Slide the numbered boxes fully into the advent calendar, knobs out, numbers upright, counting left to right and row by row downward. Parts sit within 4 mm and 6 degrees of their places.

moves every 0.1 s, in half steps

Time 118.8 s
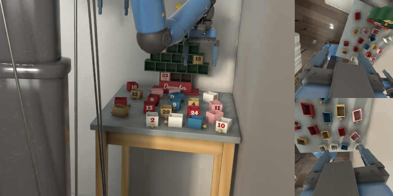C517 R551571590500600500600500500094e506538529 L467533643500600500600500500094e426490577

hold
B502503495
B506512481
B511523464
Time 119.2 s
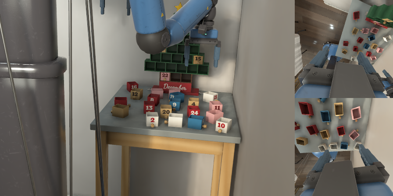C517 R552571587500600500600500496094e505538528 L471533643500600500600500496094e426490578

R495498502 L495500502 B516533450
B520538441
B522540438
B521537440
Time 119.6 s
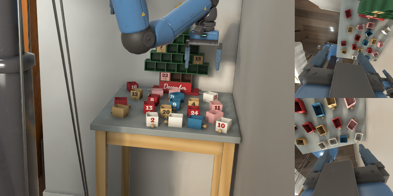C517 R550571575501600500598500478094e495538525 L481533644500600500598500478094e426490587

B517531449
B512522462
B506512480
hold
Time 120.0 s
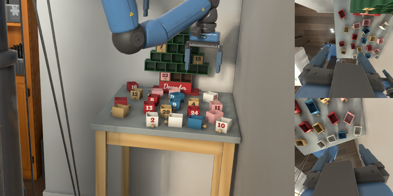C517 R550571568500600500595500469094e489538523 L488534645500600500595500469094e428490594

hold
hold
hold
hold
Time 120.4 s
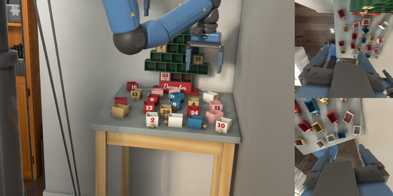C517 R551571567500600500595500469094e489538523 L488533643500600500595500469094e428490593

hold
R500522530508498497462 L472512504505500498500 B500500500
R503546560518494494500 L442524504510502496500
R504564580525492493500 L418534505516504494500
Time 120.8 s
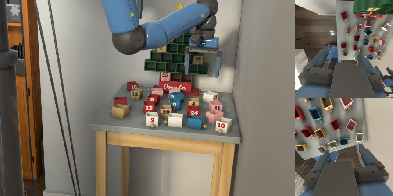C517 R551578577503600509596500472094e488538523 L480537644502600506595499468094e423499591

R501574596527490492500 L402540507520504493500
R502578605530490491500 L393546507520502493500
R502580609532490490500 L391546511520502493500
R503578607534490492500 L391546511520504493500
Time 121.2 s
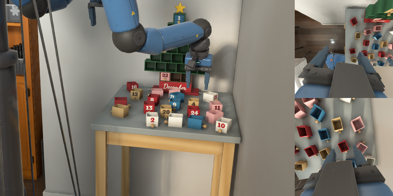C517 R551596600506595531598500479056e488538526 L456547646509597521594499465094e405522582

R504574599531490493500 L392546509520504493500
R503558575524492495500 L395544508523504492500
R501542548517496496500 L395544508523504492500
R500522526510498498500 L397542507520502493500
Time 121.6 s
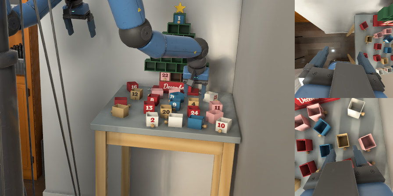C517 R551608614507589545599500484056e492535532 L433557647515592537593500463094e384536568

L404538507518502492500
L424530505516502494500
L449520503510502496500
L473510502
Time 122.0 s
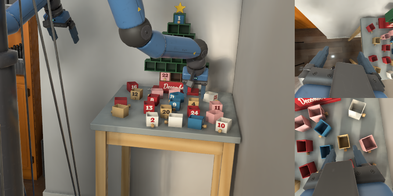C517 R551608615507588546599500485056e493535533 L417563648520587545592499461094e372541556

hold
hold
hold
R500530506
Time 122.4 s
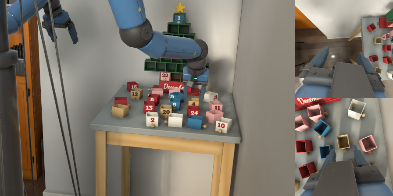C517 R552609615507588546599500485056e493535533 L417563648520587545592500461094e372541555

R502558512
R502554510
R502536505
R499518502
